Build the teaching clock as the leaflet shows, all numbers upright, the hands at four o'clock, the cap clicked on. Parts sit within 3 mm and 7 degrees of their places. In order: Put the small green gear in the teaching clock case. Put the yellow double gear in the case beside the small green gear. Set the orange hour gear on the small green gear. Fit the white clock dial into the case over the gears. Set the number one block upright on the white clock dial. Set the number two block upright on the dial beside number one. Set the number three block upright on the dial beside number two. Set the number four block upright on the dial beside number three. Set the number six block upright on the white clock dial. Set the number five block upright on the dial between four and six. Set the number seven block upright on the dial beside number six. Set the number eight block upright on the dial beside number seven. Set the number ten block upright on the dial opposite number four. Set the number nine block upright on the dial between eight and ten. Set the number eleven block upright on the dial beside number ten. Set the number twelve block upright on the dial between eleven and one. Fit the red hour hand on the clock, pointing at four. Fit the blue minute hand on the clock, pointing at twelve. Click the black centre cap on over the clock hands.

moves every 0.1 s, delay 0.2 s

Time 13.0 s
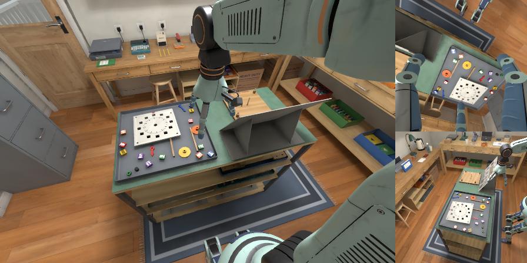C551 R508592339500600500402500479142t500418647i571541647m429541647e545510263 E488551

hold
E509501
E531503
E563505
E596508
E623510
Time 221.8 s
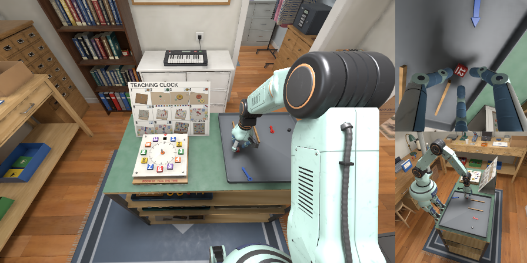C550 R550665363500600500401500510038t500473647i524513647m477514646e551537304 E500550

R500508500
hold
hold
Rt500505500i495497500m504498500
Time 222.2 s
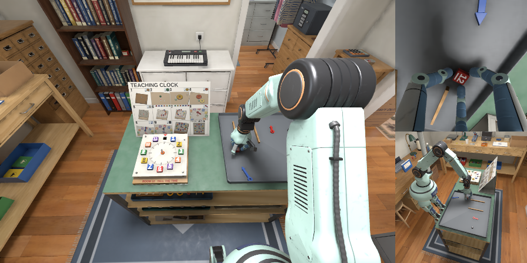C550 R550671363500600500400500509038t500473647i524513647m477514646e551541307 E500550

hold
Rt500505500i495497500m504498500
Rt500505500i495497500m504497500
Rt500505500i499500499m500499500
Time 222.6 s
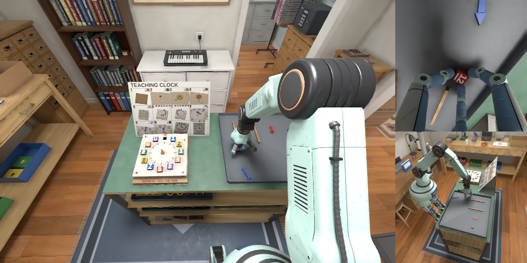C550 R550671363500600500400500509031t500477647i520511647m479512646e551541307 E500550

Rt500501500i497499499m501499500
Rt500503498i493496497m506497497
Rt500505497i489494495m511495495
Rt500508496i487493494m513494494
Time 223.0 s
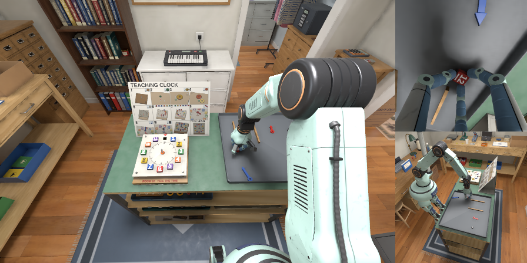C550 R550671363500600500400500509028t500480647i519511647m479511647e551541307 E500550

hold
Ri488495495
hold
Rm512495495
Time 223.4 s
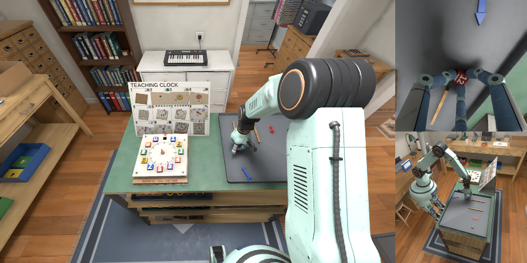C550 R550671363500600500400500509025t500481646i518509646m481510646e551541307 E500550

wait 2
R500492500
R499481500
R495466500500502500500
R487457501500506500500
R467465504500514500500
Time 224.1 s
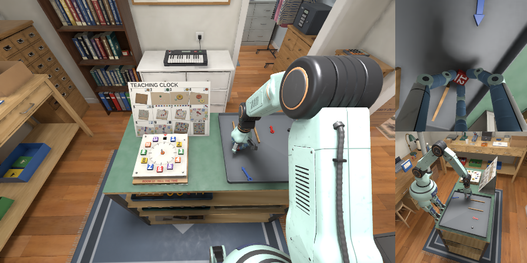C550 R550667363500600500400500509025t500481646i518509646m481510646e551539305 E500550

R447481507499522500500
R437493508499527500500t500506498i487495495m512496495
R436499508500528501500
R437500508501528501500
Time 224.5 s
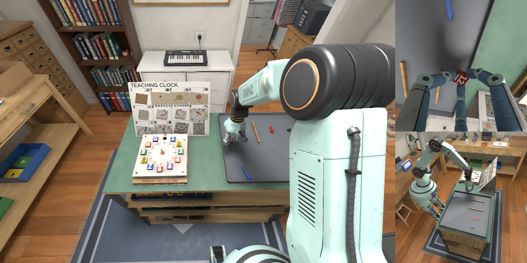C550 R540654364500600501403500525025t500481646i518509646m481510646e545533299 E500550

R437500508500527501500
R436500509500527501500
R436500509501528501500
R436500508501528502500
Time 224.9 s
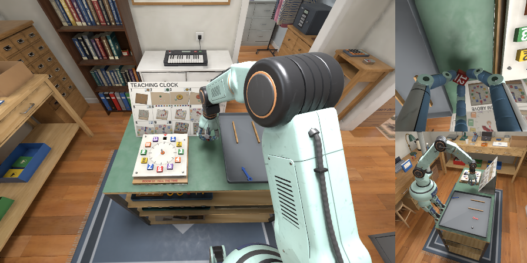C550 R508653368500600500425500566025t500481646i518510647m481511646e532538301 E500550

R435500508501528502500
R436500508500528501500
R439501508500527501500
R448506507501523501500i486496494m513496495
